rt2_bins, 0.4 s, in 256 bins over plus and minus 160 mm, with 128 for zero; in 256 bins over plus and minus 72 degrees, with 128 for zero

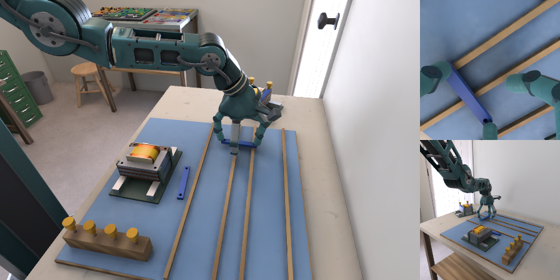R 602 182 46, 1 -9 -100, -86 -50 4, 75, tips 0 -54 152, 24 14 149, -48 28 152. Base. Camera 665 -288 455, -21 74 -64, 97 25 -3

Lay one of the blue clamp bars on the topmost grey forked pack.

0 128 128 141 128 128 128 151 128 128 128 128 128 128 128 128 128 128 128 128
